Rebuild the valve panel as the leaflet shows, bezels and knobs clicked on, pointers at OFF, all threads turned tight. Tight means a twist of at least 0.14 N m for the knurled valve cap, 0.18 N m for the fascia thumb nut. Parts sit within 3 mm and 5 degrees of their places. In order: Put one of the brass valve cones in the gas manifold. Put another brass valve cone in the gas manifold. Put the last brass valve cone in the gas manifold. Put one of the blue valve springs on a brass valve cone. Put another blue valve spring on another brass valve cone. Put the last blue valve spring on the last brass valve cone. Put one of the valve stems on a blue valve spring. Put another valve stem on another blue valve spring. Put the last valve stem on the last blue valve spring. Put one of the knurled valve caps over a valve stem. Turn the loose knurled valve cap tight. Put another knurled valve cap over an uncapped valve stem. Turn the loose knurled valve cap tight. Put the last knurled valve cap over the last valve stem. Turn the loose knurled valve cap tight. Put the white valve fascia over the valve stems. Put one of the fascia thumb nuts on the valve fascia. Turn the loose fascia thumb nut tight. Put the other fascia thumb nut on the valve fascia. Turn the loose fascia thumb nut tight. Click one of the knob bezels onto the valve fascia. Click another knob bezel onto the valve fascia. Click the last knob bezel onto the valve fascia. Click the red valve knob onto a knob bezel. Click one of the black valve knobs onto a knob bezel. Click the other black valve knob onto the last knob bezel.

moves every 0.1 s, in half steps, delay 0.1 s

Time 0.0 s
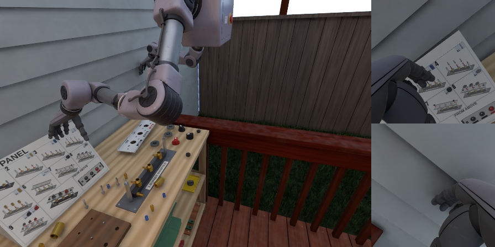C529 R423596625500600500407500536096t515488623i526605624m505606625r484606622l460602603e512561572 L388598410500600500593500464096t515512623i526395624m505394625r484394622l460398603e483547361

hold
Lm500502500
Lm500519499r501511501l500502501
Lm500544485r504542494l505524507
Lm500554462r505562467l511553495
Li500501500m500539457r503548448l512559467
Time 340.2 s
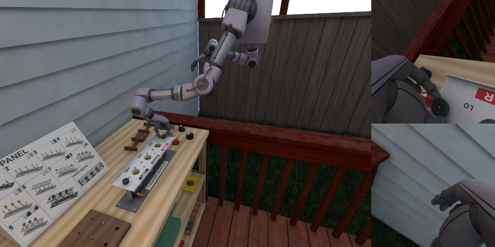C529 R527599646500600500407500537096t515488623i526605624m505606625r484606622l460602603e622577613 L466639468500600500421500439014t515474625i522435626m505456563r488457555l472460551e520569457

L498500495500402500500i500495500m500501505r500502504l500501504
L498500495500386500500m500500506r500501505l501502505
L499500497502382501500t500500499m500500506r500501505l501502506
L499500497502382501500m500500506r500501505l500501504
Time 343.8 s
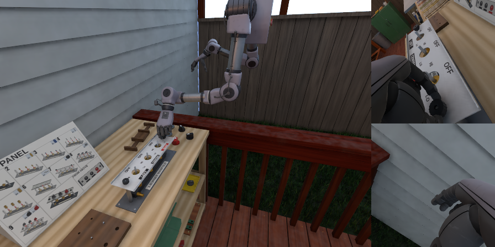C529 R527599646500600500407500537096t515488623i526605624m505606625r484606622l460602603e622577613 L466639466501600500546500589008t511470623i522438625m505456569r489459561l473462556e558582472

L497500497500616500500m500500497r500499497l500500498
L497500497500616500500
L497500497502616501500t510464483m500500497r500499497l500499498
L496500498502616501500
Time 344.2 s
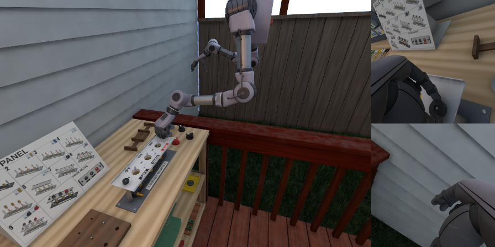C529 R527599646500600500407500537096t515488623i526605624m505606625r484606622l460602603e622577613 L466639466501600499596499528008t511470623i522439624m505456566r488458558l473462553e567577453

L496500498502612501500m500500497r500499498l500499498
L496500500503608499500
L496500500503604499500
L496500500503606499500t510464483m500499499l500499499
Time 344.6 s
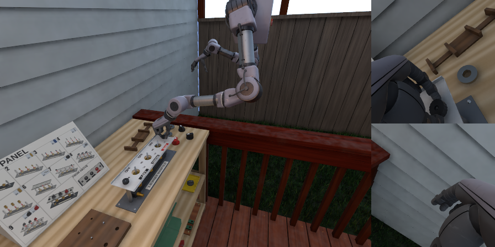C529 R527599646500600500407500537096t515488623i526605624m505606625r484606622l460602603e622577613 L465639466501600499588499453008t513470623i522438624m505456563r488457556l473461551e561567434

L495500502503602499500
L497498503503590499500
L498498504503576499500
L498498504503562499500
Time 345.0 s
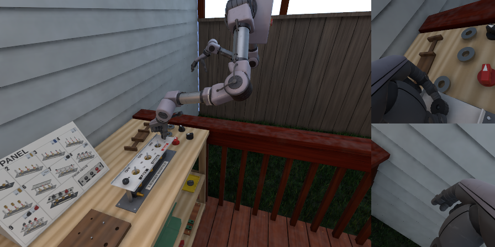C529 R527599646500600500407500537096t515488623i526605624m505606625r484606622l460602603e622577613 L465639466500600499549499413009t517471624i522438625m505455562r488457556l472460551e550562428

L500498504503548499500
L501500503503532499500
L501500503500520500500t503463482
L501500503500514500500
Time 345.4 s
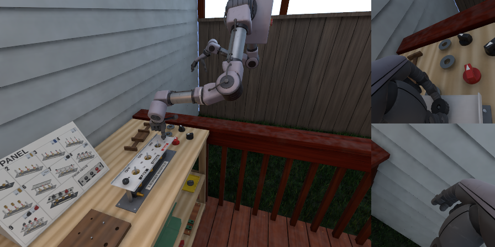C529 R527599646500600500407500537096t515488623i526605624m505606625r484606622l460602603e622577613 L465639467500600500519500402010t518471624i522438625m505455562r488457556l472460551e541562431

L501500503500514500500
L501500503501514498500
L501500503501514498500
L501500503500514500500
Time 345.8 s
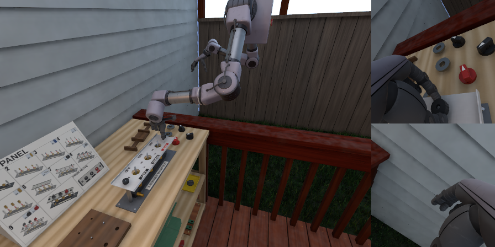C529 R527599646500600500407500537096t515488623i526605624m505606625r484606622l460602603e622577613 L465639467500600500510500401010t518471624i522438625m505455562r488457556l472460551e539563432

L501500503500514500500t502462482i497534481
L501500503500514500500
L501500503501514498500
L501500503500514500500
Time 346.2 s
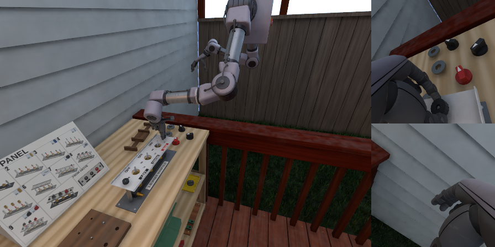C529 R527599646500600500407500537096t515488623i526605624m505606625r484606622l460602603e622577613 L465639467500600500501500400010t517471624i522438625m505455562r488457556l472460551e537563434

L501500503500514500500
L501500503500514500500
L499500502501514498500
L501500503501514498500t501463482
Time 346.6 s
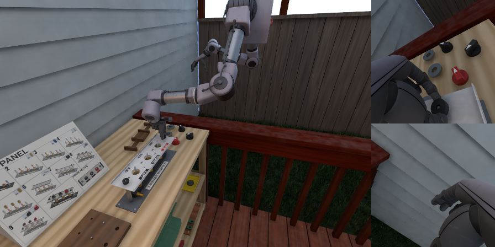C529 R527599646500600500407500537096t515488623i526605624m505606625r484606622l460602603e622577613 L465639467500600500493500400010t517471624i522438625m505455562r488457556l472460551e536564435

L501500503500514500500
L500500500500496500500
hold
hold
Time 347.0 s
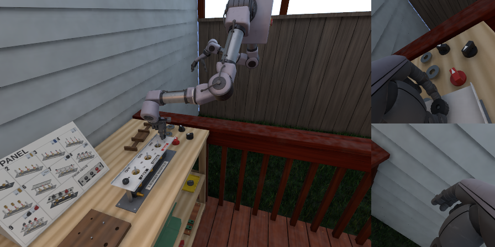C529 R527599646500600500407500537096t515488623i526605624m505606625r484606622l460602603e622577613 L465639467501600500492500400009t516471624i522438625m505455562r488457556l472460551e535564436

hold
L499500502
Lt501476492i498522491
L499498502t500496499i500504499
Lt500501500i500499500
hold
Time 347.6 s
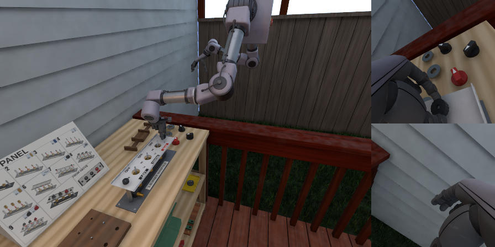C529 R527599646500600500407500537096t515488623i526605624m505606625r484606622l460602603e622577613 L465638467500600500492500400012t517473624i522437625m505455562r488457556l472460551e535564436

Lt499500500
Li500499500
L500498500t499502499i500496500
L500496500t499507499i501491500m500501505r500501504l500501503
L500486500t499511500i501489501m500502507r500501505l500501504
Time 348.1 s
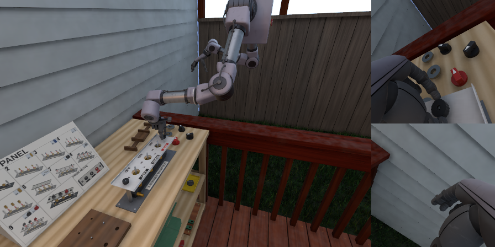C529 R527599646500600500407500537096t515488623i526605624m505606625r484606622l460602603e622577613 L465638467500600500492500400016t516475624i522434625m505455563r488458556l472460551e535564436

L500466500500496500500t499511501i501488501m500502508r500501505l500501505
L491456511500490500500t500510501i501489500m500500506r500501505l500501505
L468470539500480500500t500509501i501489500m500499504r500501505l500501504
L445490568500472500500t500510500i501489500m500499503r500501504l500501503
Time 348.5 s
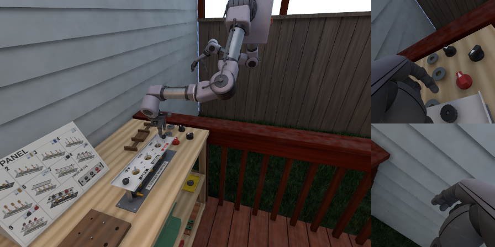C529 R527599646500600500407500537096t515488623i526605624m505606625r484606622l460602603e622577613 L464632468500600500496500400036t515489625i524418626m505457572r489459563l473462557e536561432

L436504584500468500500t500509500i501491500
L436518579499466502500
L442540571499464502500
L454564557499462502500
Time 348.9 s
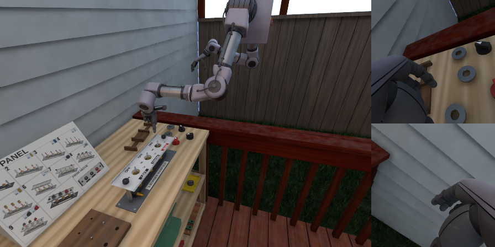C529 R527599646500600500407500537096t515488623i526605624m505606625r484606622l460602603e622577613 L450635486501600500522500403052t515499625i525408626m505456574r489460566l473463559e530571451

L473586534499462502500
L489592515499468502500
L499582502499476502500
L501558498499482502500
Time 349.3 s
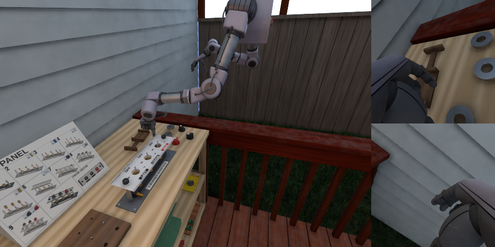C529 R527599646500600500407500537096t515488623i526605624m505606625r484606622l460602603e622577613 L446652491501600500544500410052t515499625i525408626m505456574r489460566l473463559e529575463

L501530498
hold
hold
hold
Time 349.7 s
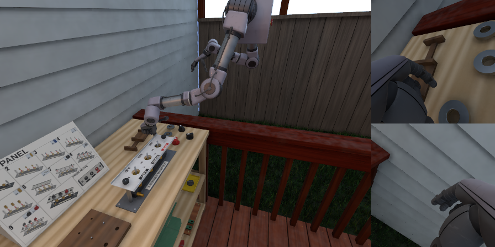C529 R527599646500600500407500537096t515488623i526605624m505606625r484606622l460602603e622577613 L446655491500600500547500412052t515499625i525408626m505456574r489460566l473463559e529575464

L504516500t500499500i500502500
L505532498t500497500i499505500
L504538500t500497500
L502534501t500497500i499505500
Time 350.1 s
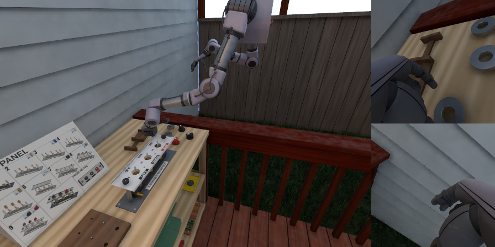C529 R527599646500600500407500537096t515488623i526605624m505606625r484606622l460602603e622577613 L447660491500600500547500412049t515497625i524411626m505456574r489460566l473463559e528575466

L502530501t500497500i499505500
L500528500t500497500
L500518500t500497500i499505500
Lt500497500i499505500
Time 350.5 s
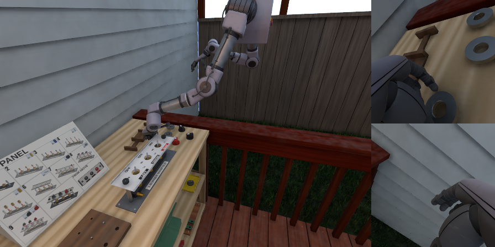C529 R527599646500600500407500537096t515488623i526605624m505606625r484606622l460602603e622577613 L447666491500600500547500412042t515494625i524418626m505456574r489460566l473463559e524574469

Li499505500
Lt500498500i499505500
Lt500498500i499505500
Lt500497500i499506500
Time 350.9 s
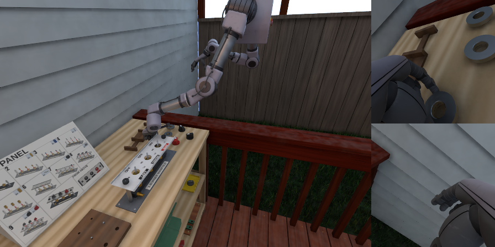C529 R527599646500600500407500537096t515488623i526605624m505606625r484606622l460602603e622577613 L447666491500600500547500412036t515491625i523424626m505456574r489460566l473463559e524574469

Lt500501500i500502500
L500496500t501496500i500505499m500500499r500500499l500500499
L500472500t501490499i500509498m500500497r500500497l500500498
L500444500t501488499i499510498l500500497
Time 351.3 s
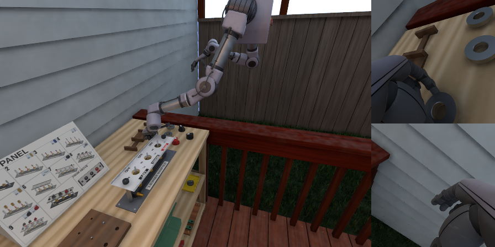C529 R527599646500600500407500537096t515488623i526605624m505606625r484606622l460602603e622577613 L447664491500600500547500412035t515491625i523426626m505456573r489460565l473463558e525575468

L501414498m500500497r500500497
L500396496t501487499i499512498m500500497r500500497l500500498
L503388482m500500497l500500498
L508396464m500500497r500500497l500500498
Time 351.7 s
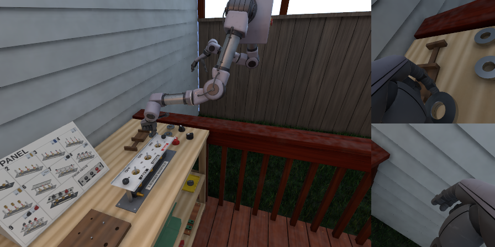C529 R527599646500600500407500537096t515488623i526605624m505606625r484606622l460602603e622577613 L447644490499600500547500412034t514490624i523426626m505456569r489460561l473463555e534575458

L516418435
L520438411i499513497m500500497r500499497l500499498
L524454395
L525462393m500500497r500499498l500499498
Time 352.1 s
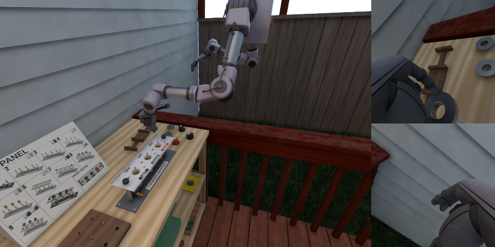C529 R527599646500600500407500537096t515488623i526605624m505606625r484606622l460602603e622577613 L451630473500600500547500412034t514490624i523426626m505456565r488459557l473462553e538565436

L525468393
L523478399
L517504425t503488500m500499499r500498499l500499499
L510532456
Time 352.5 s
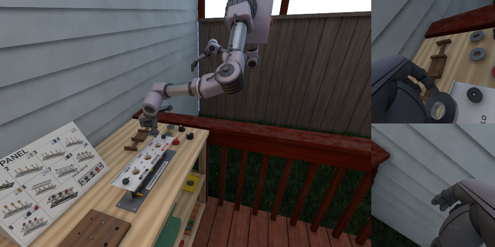C529 R527599646500600500407500537096t515488623i526605624m505606625r484606622l460602603e622577613 L455625455500600500547500412034t514490624i523426626m505456564r488459556l473461552e539550420

L504534486
L502516496t502486499l500499500
hold
hold
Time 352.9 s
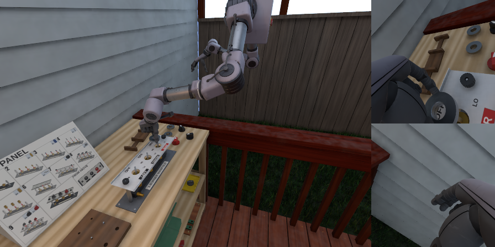C529 R527599646500600500407500537096t515488623i526605624m505606625r484606622l460602603e622577613 L456630452500600500547500412035t515491625i523427625m505455563r488457555l472460551e539550420

hold
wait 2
L501500503
hold
hold
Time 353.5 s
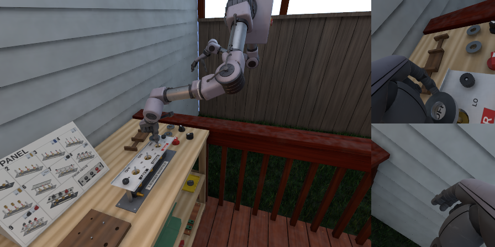C529 R527599646500600500407500537096t515488623i526605624m505606625r484606622l460602603e622577613 L456630452500600500547500412035t515490625i523427625m505455563r488457555l472460551e539550420

hold
L508506497
L517512496
L515520495
L507522499
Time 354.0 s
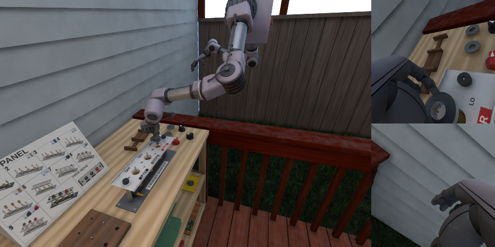C529 R527599646500600500407500537096t515488623i526605624m505606625r484606622l460602603e622577613 L458631452500600500547500412035t515490625i523427625m505455563r488457555l472460551e540550419

L500524500
L500524500
L500520500
L500514500
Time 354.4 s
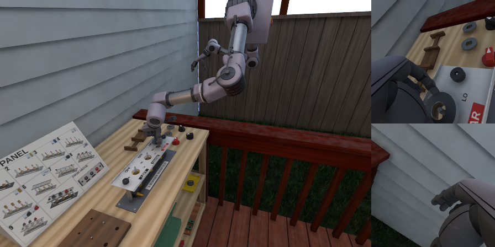C529 R527599646500600500407500537096t515488623i526605624m505606625r484606622l460602603e622577613 L459637451500600500547500412035t515490625i523427625m505455563r488457555l472460551e541554423

L499510502
L500508500
hold
hold
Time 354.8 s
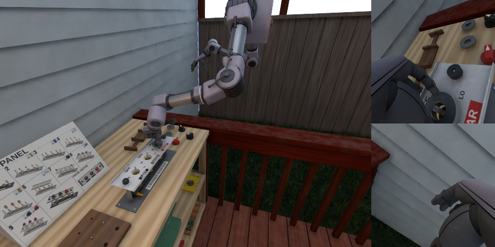C529 R527599646500600500407500537096t515488623i526605624m505606625r484606622l460602603e622577613 L459639452500600500547500412035t515490625i523427625m505455563r488457555l472460551e541556424

hold
Lt501490500i499509499
L500498500t501497500i500503500
Lt500501500i500500499
Li500500499
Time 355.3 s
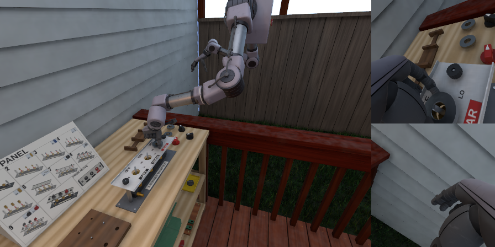C529 R527599646500600500407500537096t515488623i526605624m505606625r484606622l460602603e622577613 L459639451500600500547500412036t515491625i523426626m505455563r488457555l472460551e541555424

Lt500501500i500499500
hold
L500498500t500503500i500497500
L501494498
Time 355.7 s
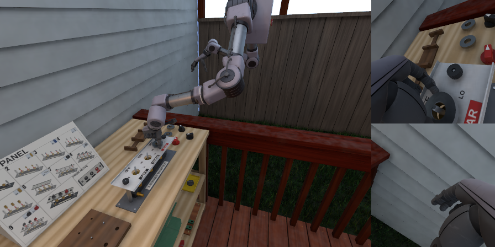C529 R527599646500600500407500537096t515488623i526605624m505606625r484606622l460602603e622577613 L459639451500600500547500412038t515493625i523424626m505455563r488457555l472460551e541555424

L502486496m500500501
L501482492t500499500i500495500m500501505r500502505l500502504
L500486494t500498500m500500506r500501505l501502505
Lt500497500m500500506r500501505l501502506
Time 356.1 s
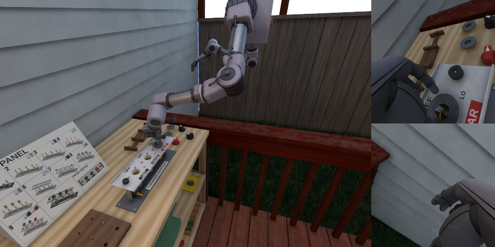C529 R527599646500600500407500537096t515488623i526605624m505606625r484606622l460602603e622577613 L459636451500600500547500412042t515495625i523421625m505456565r488458557l472460552e541553422

Lt500497500m500500506r500501505l500501504
Lt500497500m500501505r500501505l500500503
Lt501500500i500502500r500501504l500500502
L500498500t500498500i499506500
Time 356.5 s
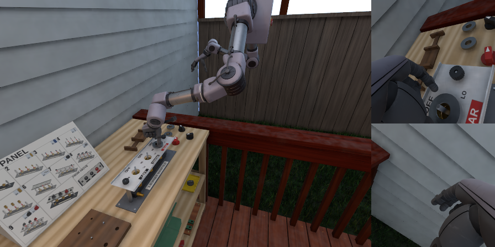C529 R527599646500600500407500537096t515488623i526605624m505606625r484606622l460602603e622577613 L459636450500600500547500412039t515491625i524418625m505456573r489459565l473462559e541552421

Lt500494500i499509500
L500498500t500491500i499510500
Lt500490500i499510500
Lt500491500i500504500
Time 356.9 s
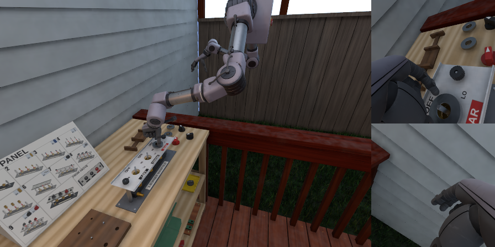C529 R527599646500600500407500537096t515488623i526605624m505606625r484606622l460602603e622577613 L459635450500600500547500412027t515484625i523428625m505457574r489460566l473462560e541552421

Lt500491500i500504500
Lt500500499
Lt500496499i499508499m500500499r500500499l500500499
Lt500498500i500502500m500500501r500501500l500500499
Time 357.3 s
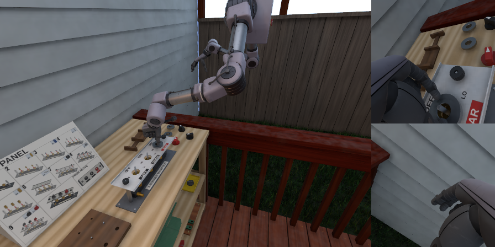C529 R527599646500600500407500537096t515488623i526605624m505606625r484606622l460602603e622577613 L459635450500600500547500412017t515477624i522433625m505457574r489460566l473462560e541552421

Lt500496500m500500501r500500501l500500501
Lt500501500i500499500r500500501l500500501
Lt500496499i499504499m500500499r500500499l500500499
Lt500499500i500499500m500500499r500500499l500500499
Li500499500
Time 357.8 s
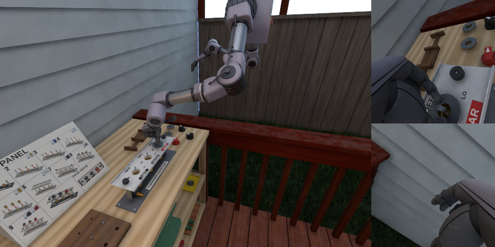C529 R527599646500600500407500537096t515488623i526605624m505606625r484606622l460602603e622577613 L459635450500600500547500412010t515473624i522438625m505457574r489460566l473462559e541552421

L500504500t501496499i500504499m500500499r500500499
L500508500t501491498i499509497m500500497r500500497l500500498
L500510500t501491498i499509497m500500497
L500510500t499503501i500494502m500500502r500500502l500500501
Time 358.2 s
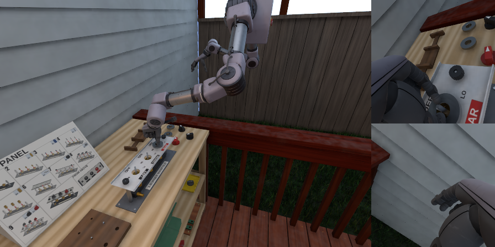C529 R527599646500600500407500537096t515488623i526605624m505606625r484606622l460602603e622577613 L459636450500600500547500412002t516467623i521443623m505457572r489460563l473462558e541553421

L500508500i501490503
L500508500t499507502
L503512499t499507502i501493502
L503514499t499508502i501492502
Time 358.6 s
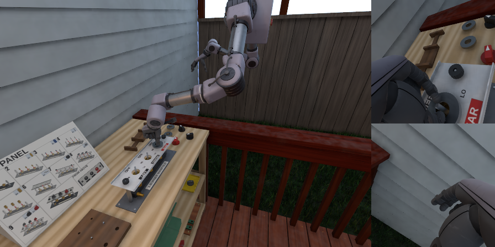C529 R527599646500600500407500537096t515488623i526605624m505606625r484606622l460602603e622577613 L459637450500600500547500412004t516467623i522440624m505457574r489460566l473462559e541554422

L503518499t498509502i501491502
L503520499t498510503i501490503
L504520500t497511503i501490503
Lt496512503i501490503
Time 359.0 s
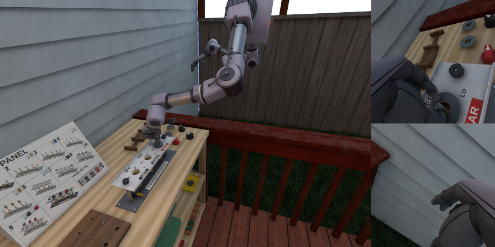C529 R527599646500600500407500537096t515488623i526605624m505606625r484606622l460602603e622577613 L458637450500600500547500412005t517468623i522438625m505457574r489460566l473462559e540554423

Li501489502
Lt495513502i501488503
L506520500t494514502
L506508500t494519501i502484502
L507494499t493524500i502478501
L504472500t495526499i502474500
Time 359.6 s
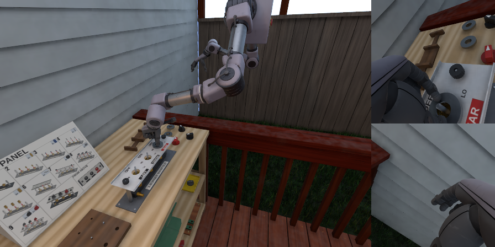C529 R527599646500600500407500537096t515488623i526605624m505606625r484606622l460602603e622577613 L459637450501600500547500412027t512483625i523426627m505457574r489460566l473462559e541553422

L501454509501498503500t501509499i502483498
L503460540499496502500t503501500i500497499
L510484580500494500500t504499500i500501500
L513500608t502504500i500499500
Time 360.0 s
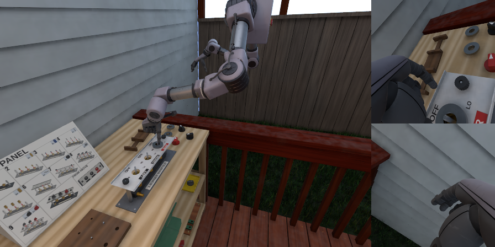C529 R527599646500600500407500537096t515488623i526605624m505606625r484606622l460602603e622577613 L460630458500600500550500413043t514493624i524413625m505457574r489460566l473462559e543551419

L510504610500494500500t501506500i500495500
L508506610500494500500
L510508610500494500500
L513508609500494500500
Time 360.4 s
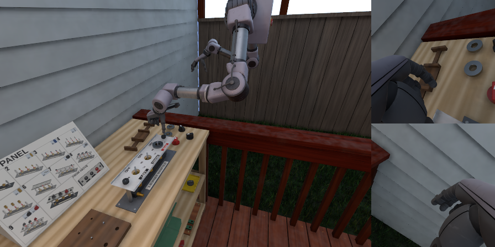C529 R527599646500600500407500537096t515488623i526605624m505606625r484606622l460602603e622577613 L462631480500600500553500415051t515498624i525408625m505457574r489460566l473462559e549567435

L513506609500494500500t500501500
L513508609500494500500
L511512609500494500500
L509528597500494500500
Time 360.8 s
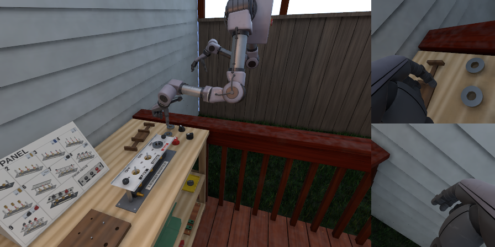C529 R527599646500600500407500537096t515488623i526605624m505606625r484606622l460602603e622577613 L464633503500600500557500418052t515499624i525408625m505457574r489460566l473462559e554580460

L509550582500494500500
L505578554500494500500
L504592528500494500500
L501584507499494502500
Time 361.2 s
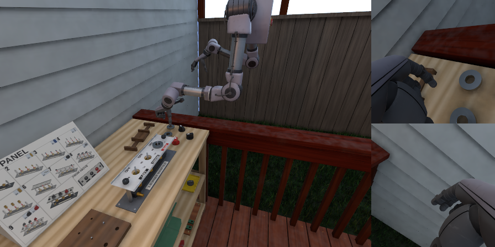C529 R527599646500600500407500537096t515488623i526605624m505606625r484606622l460602603e622577613 L466647515501600500560500420052t515499624i525408625m505457574r489460566l473462559e555583477

L502564501
L500536500
L501514498500498500500
hold
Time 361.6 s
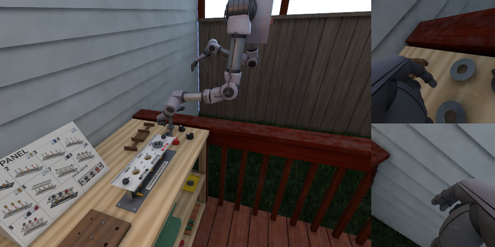C529 R527599646500600500407500537096t515488623i526605624m505606625r484606622l460602603e622577613 L466655515500600500562500421052t515499624i525408625m505457574r489460566l473462559e554583479

hold
L500516500t501498500i500503500
L499532497t500495500i499506500
L501538498t500495500i499506500
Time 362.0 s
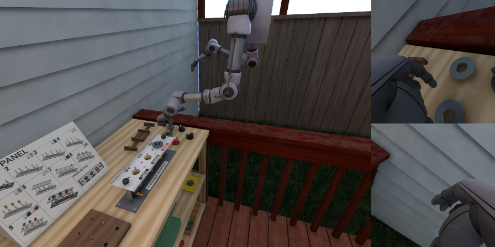C529 R527599646500600500407500537096t515488623i526605624m505606625r484606622l460602603e622577613 L466659515500600500562500422048t515497624i524411625m505457574r489460566l473462559e553583480

L501532498t500495500i500506500
L500530500t500495500i499506500
L500528500t500496500i499506500
L500518500t500496500i500505500
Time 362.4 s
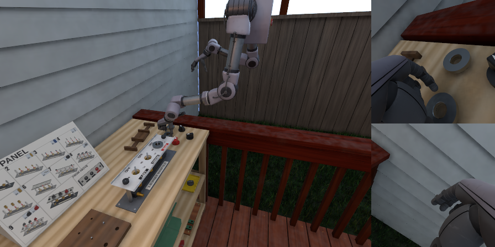C529 R527599646500600500407500537096t515488623i526605624m505606625r484606622l460602603e622577613 L466664515500600500562500422039t515492624i524418625m505457574r489460566l473462559e552583481

Lt500497500i500505500
Lt500497500i500505500
Lt500501500i500500501
Lt500497500i500503500m500500499r500500499
L500494500t500492500i499508499m500500497r500500497l500500498
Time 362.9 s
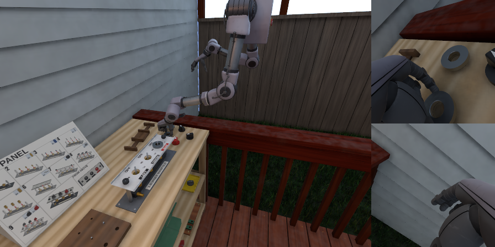C529 R527599646500600500407500537096t515488623i526605624m505606625r484606622l460602603e622577613 L466666515500600500562500422035t515490624i523422626m505457574r489460566l473462559e551583481

L500472500t500489499i499511498
L500444500t501489499m500500497r500500497l500500497
L498414499t502487499i499512498m500500497r500500497
L500396496m500500497r500500497l500500498
